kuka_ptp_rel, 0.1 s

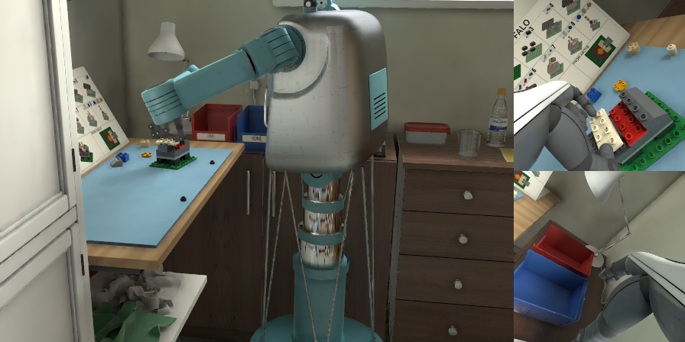R joints -9 59 65 131 81 -109 13, 300 -468 284, 0 0 -100, 100 0 0, 96, tips 15 -12 123, 21 106 124, 4 106 125. L joints 65 45 -79 128 30 -89 81, 444 157 83, 0 0 -100, -100 -5 0, 31, tips 15 -16 107, 15 -80 109, 6 -45 63. Torso joints 334. Base. Camera -590 1696 557, 41 -86 -29, -90 -43 0

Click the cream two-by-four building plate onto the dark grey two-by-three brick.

L: PTP_REL {A1 0.32, A2 -0.01, A3 0.37, A4 0.24, A5 0.54, A6 -0.43, A7 -0.14}
L: GRIP(35.4)
L: SET_thumb({thumb_x 0.2, thumb_y 0.9, thumb_z 1.1})
